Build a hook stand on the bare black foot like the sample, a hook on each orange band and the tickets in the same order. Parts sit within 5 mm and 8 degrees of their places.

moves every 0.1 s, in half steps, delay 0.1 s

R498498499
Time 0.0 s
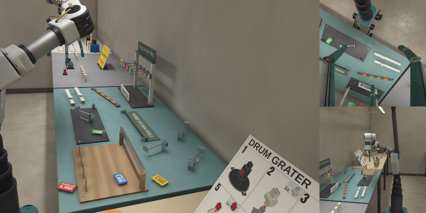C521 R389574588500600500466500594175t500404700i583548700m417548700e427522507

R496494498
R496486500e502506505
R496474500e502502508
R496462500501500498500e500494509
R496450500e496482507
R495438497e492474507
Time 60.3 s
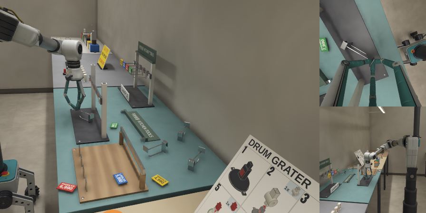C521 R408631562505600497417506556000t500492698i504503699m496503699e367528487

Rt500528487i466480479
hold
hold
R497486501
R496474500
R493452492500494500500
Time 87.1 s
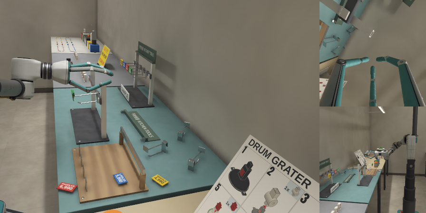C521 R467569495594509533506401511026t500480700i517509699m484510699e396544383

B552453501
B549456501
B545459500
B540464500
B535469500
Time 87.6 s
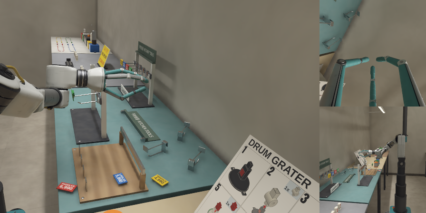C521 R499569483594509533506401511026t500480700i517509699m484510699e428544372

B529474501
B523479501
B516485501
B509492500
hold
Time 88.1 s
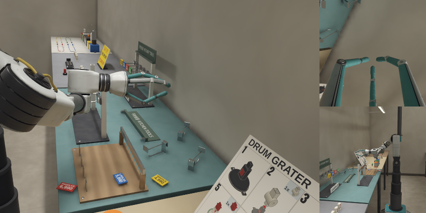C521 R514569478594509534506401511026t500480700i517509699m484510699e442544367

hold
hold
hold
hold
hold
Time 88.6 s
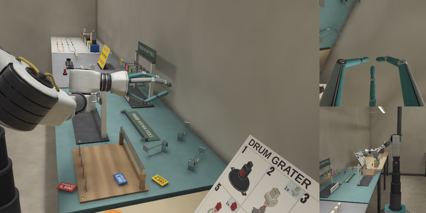C521 R514569479594509534505401511026t500480700i517509699m484510699e441544367

hold
hold
hold
hold
R503504504495500504500
R511512506489500508500
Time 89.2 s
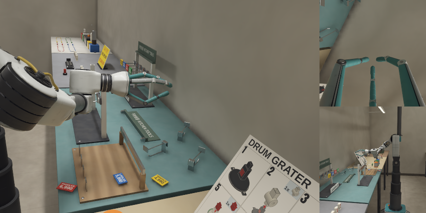C521 R514569478594509534505401511026t500480700i517509699m484510699e441544367

R524528511477502517500
R540546515468502526500
R557566520455502537500
R572582523445498545500e551470553
R580590528440494551500
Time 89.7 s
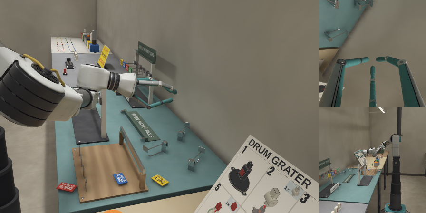C521 R520577479592526530518405527026t500480700i517509699m483510699e445543371

R584594530438490555500
R584596530440488559500
R584598530441484561500
R585598528445482563500m499500500
R585594528447478562500
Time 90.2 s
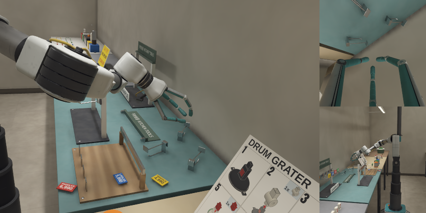C521 R537600484572567515545437564026t500480700i517509699m483510699e458536388

R577586526457478558500e547472651
R564574524466480550500e535482652
R545552518475486537500
R528534511484490525500
R513516505
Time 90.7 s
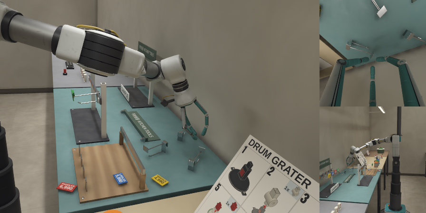C521 R551620488540592499551479584026t500480700i517509699m483510700e468531418

hold
R498500499
hold
R496498500500500500500
hold
hold
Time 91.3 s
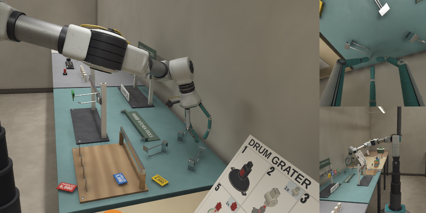C521 R552622488535594496550485585026t500480700i517509699m483510700e468531424

hold
R500504500
R504514500
R509528500
R513538498499500497500
R513542498
R512538500
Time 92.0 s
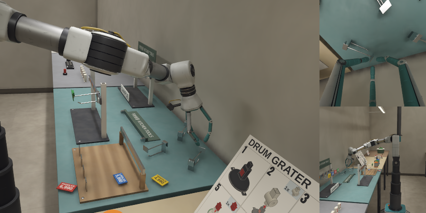C521 R554627488535594496550485585026t500480700i517509699m483510700e467535427

R507528499
R504520500
hold
hold
hold
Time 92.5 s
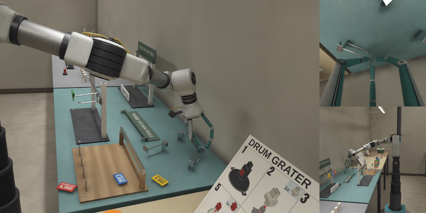C521 R556633488535593496550485586026t500480700i517509699m483510700e467537430

Rt500503500i498499500m503499500
Rt500505500i497498500m505498500
Rt500505500i497498500
Rt500505500i497498500m504497500
Rt500505500i497498500m504497500
Rt500505500i497498501m504497500
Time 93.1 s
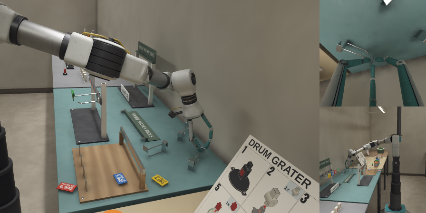C521 R556633488535593496550485586014t500487700i513507699m488507700e467537430

Rt500505500i497498501m505498500
Rt500505500i496498500m505498500
Rt500500499i495497500m505497500
Ri495497500m505496500
Rt500508497i493496497m507494496
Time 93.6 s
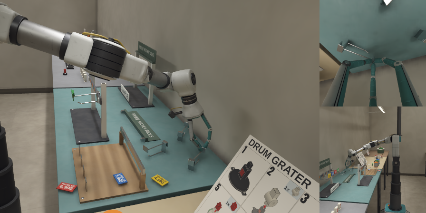C521 R556633488535593496550485586005t500491700i508505700m494505700e467537430

Rt500520493i480489489m520487489
Rt500530488i468482481m532481480
Rt500530486i466479479m534478478
Rt500528487i467479479
Rt500528487
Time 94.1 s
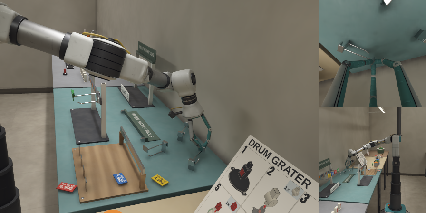C521 R556633488535593496550485586000t500495698i504504699m497505699e467537430

hold
hold
R493488501
R487478502
R477460505499496502500
R462446511497490501500
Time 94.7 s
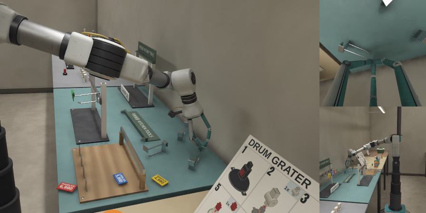C521 R556632488535593496550485586000t500495698i504504699m497505699e467537429

R440438522494478503500m533478479e507460463
R418438528491468504500e508456461
R395434541487454507500
R377430549486444508500
R365426554486438508500
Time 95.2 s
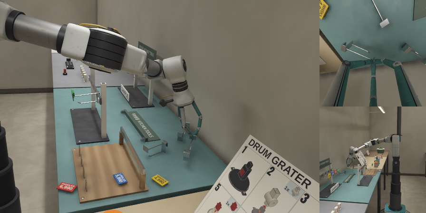C521 R542619493534594498532491594000t500495698i504504698m497505699e468527419

R360426555486436508500
R359426557484434507500e502454488
R359426557484434507500e503450499
R361424558485432506500e504448505
R359426557487432507500e504450509
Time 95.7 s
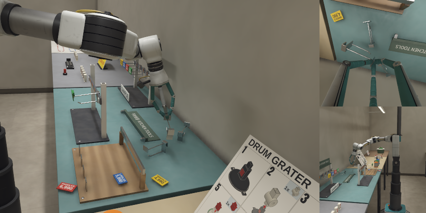C521 R516606504530595503491500600000t500495698i504504698m497505699e469520416

R359426557488432505500
R360424555488434505500
R359424557489434503500
R359426557489432503500
R359426557490432501500
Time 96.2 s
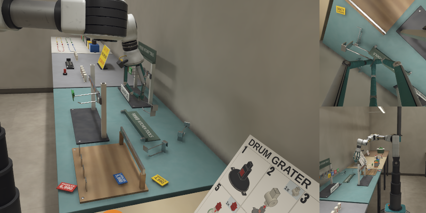C521 R484590517524597508442508581000t500495698i504504698m497505699e469508421

R359426557492432502500e497450551
R359426557493432501500e494446556
R359426557493432501500
R359426557494432499500
R359426557494432499500
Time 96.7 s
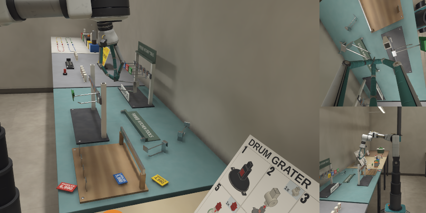C521 R459577528519597513413511548000t500495698i504504698m497505699e468499431

R359426557495432497500
R361430558496434498500
R365444558497436501500
R373464560499442506500
R385500564503450515500
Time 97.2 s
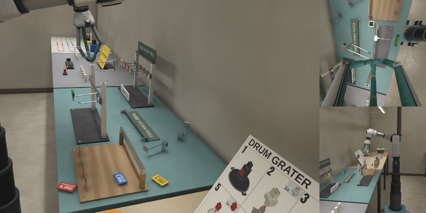C521 R427561541513598518401513498000t500495698i504504698m497505699e463490451

R397534571505458523500e494548561
R409572573507468533500
R420594575508474539500
R430598569508480539500
R440590559509484534500
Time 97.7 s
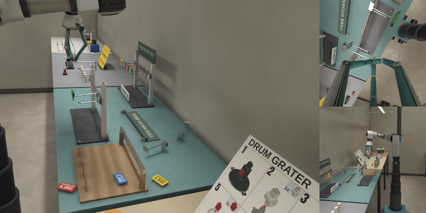C521 R408570554491597521404497473000t500495698i504504698m497505699e463500461

R455566544506490526500
R468546530505494516500
R481522517502496508500
hold
hold
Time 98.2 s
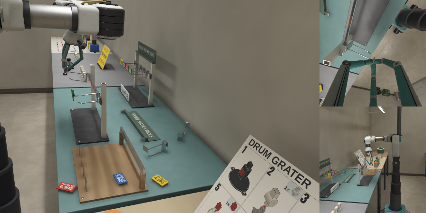C521 R398583563472593523408481465000t500495698i504504698m497505699e462516466

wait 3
R497500501
hold
R496502503
hold
hold
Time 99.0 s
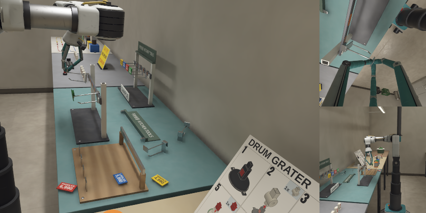C521 R398584563472593523408481465000t500495698i504504698m497505699e462517466

R497498501
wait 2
R497498501502502496500
R496498500502504492500
R492498498506508485500
R490498497507510479500
R489498499508510477500
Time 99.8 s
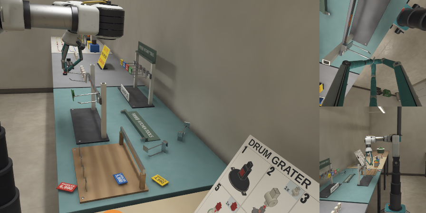C521 R398584563477594526407486467000t500495698i504504698m497505699e462515467

R491498500505508482500
R494498499504506489500
R497498501
hold
hold
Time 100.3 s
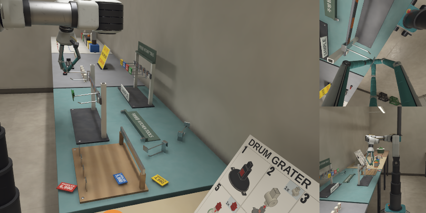C521 R398584563488595530404497471000t500495698i504504698m497505699e461513468

hold
R501502503
R507504504
R513508505
R517510507
R515516506
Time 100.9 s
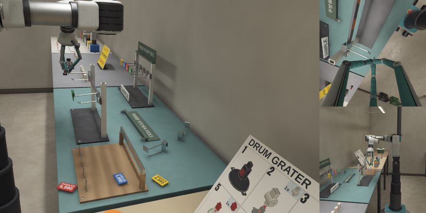C521 R399585564488595530404497471000t500495698i504504698m497505699e461513468

R509520505
R501528503501500498500
R497534501502500496500e499510502
R493536501504500493500e498512504
R491534500504500489500
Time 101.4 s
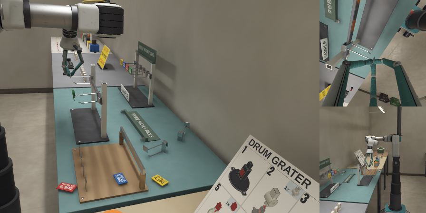C521 R401591564489595531404498471000t500495698i504504698m497505699e461516467

R491528500504500489500
R492522498504500489500
hold
hold
hold
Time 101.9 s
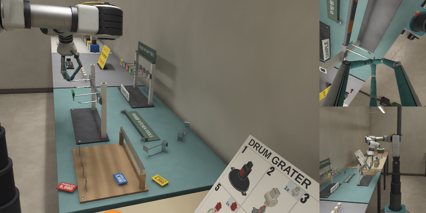C521 R401595564495594533404505471000t500495698i504504698m497505699e461517469

hold
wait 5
Rt500526488i470481482m530480481
Rt500512495i486491493m514491493
R496500503t500499500i500500501m500500501
Rt500499500i501500500m499500500
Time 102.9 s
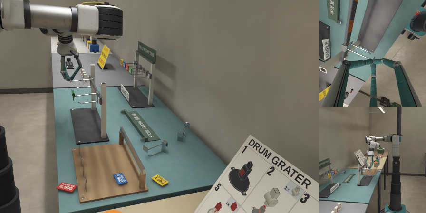C521 R400595564495594533404505471000t500494698i505504699m497505699e460517469

Rt500499500i501501500m499501500
Rt500499499i501501499m499501499
Rt500497499i502501499m497501499
Rt500491500i507503500m491503500
Rt500492501m491502500
Ri505502501m493501501
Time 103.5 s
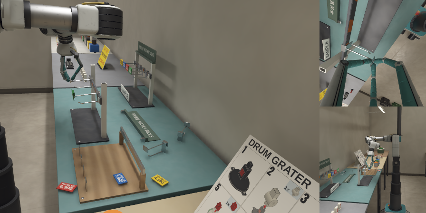C521 R400595564495594533404505471011t500487698i509507699m492508699e460517469

R497498501t500498501i503501501m496500501
R499488497t500493500i507503500m493503500
R500474491t500490501i510505500m491505500
R511456488497506501500t500492500
R523444487496516503500m496502500
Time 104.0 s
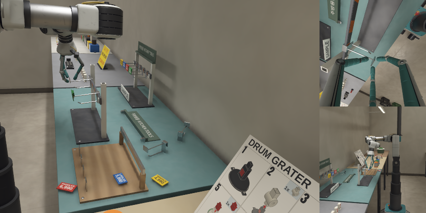C521 R401594564495594533404505471034t500476699i520511699m480512699e461517468

R549446495493534505500
R574454502489552508500
R603462511485570510500
R626466516484586509500
R637474512483592506500
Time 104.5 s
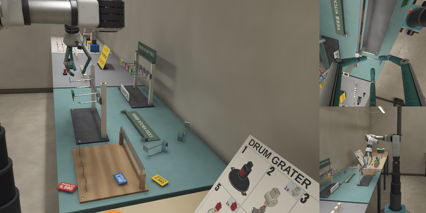C521 R412584562499596529400500496042t500472699i524514700m476514699e462510465

R642486503485592503500
R642508487487586499500e504490489
R642528473489578496500e508496477
R640548461490572492500
R638560453491566491500
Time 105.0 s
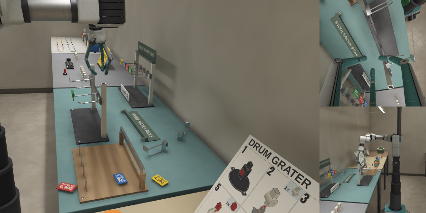C521 R442583561510598516417500556042t500472699i524514700m476514699e463507463

R635564449493564487500
R636568447493562484500
R636570447494562483500
R639570446496562482500
R636570447499560481500e503534490
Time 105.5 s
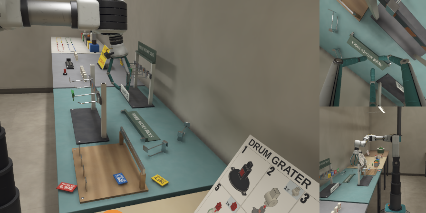C521 R472597550522598502451509587042t500472699i524514700m476514699e465513458

R637570445500560479500
R636570447501560478500
R636572447501560478500
R636570447502558476500
R635568446503558474500
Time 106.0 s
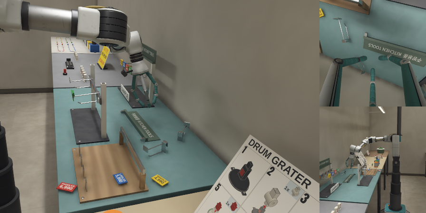C521 R505613537534593488498513599042t500472699i524514700m476514699e464523458

R625562450506552473500
R609556455505546475500
R585542467504534480500e482540529
R558528477504524484500e486528526
R532514488
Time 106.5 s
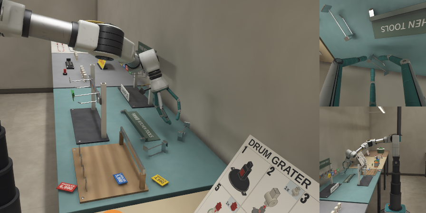C521 R527624527542588478531509595042t500472699i524514700m476514699e461532462

R515504494501506494500
hold
hold
R495498502500500500500
hold
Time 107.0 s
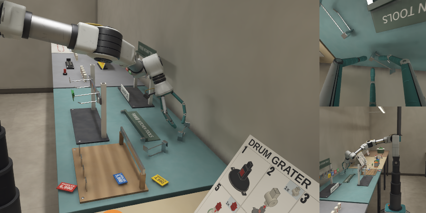C521 R532626525544587477537506593042t500472699i524514700m476514699e460534464

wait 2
R501504498
R505512498
R512526495500502500500
R516536493
R516540491
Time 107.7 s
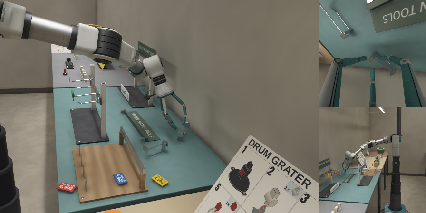C521 R533629525544587477537506593042t500472699i524514700m476514699e459537466

R516534491
R511526492
R507516495
hold
hold
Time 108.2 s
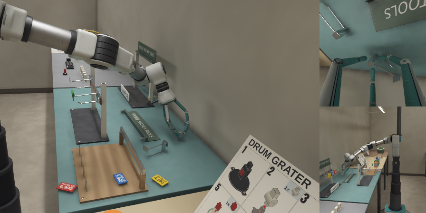C521 R537635523544587476538506592042t500472699i524514700m476514699e457540468

hold
R497498501t500502500i497499500m502499500
Rt500508500i493496500m507496500
Rt500511500i490494500m510494500
Rt500511500i490494500m510494500
Rt500502500i497498499m503498499
